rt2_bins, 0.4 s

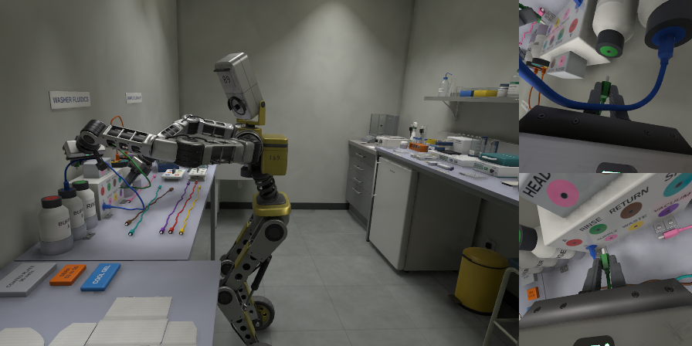R 545 154 117, 57 23 -79, -7 -94 -33, 16. L 643 317 245, 59 -57 -57, 69 72 0, 16. Base. Camera 63 1418 489, -5 -97 -24, -100 4 3

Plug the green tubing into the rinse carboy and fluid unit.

0 132 132 129 130 124 145 254 132 128 116 128 128 128 254 128 128 128
